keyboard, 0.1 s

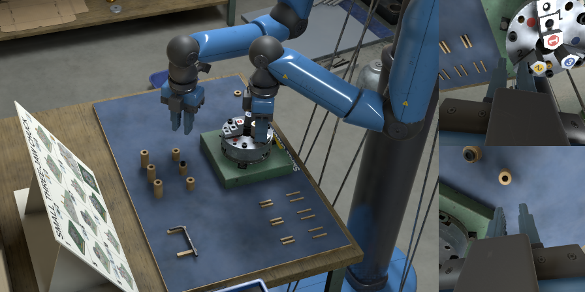R -50 1163 1388, 0 100 0, -91 -1 41, 22. L 138 1110 1306, 2 100 -2, 8 2 100, 18. Base. Camera 1250, 2 66 75, 100 -4 0

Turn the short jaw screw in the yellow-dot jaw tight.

L> z3
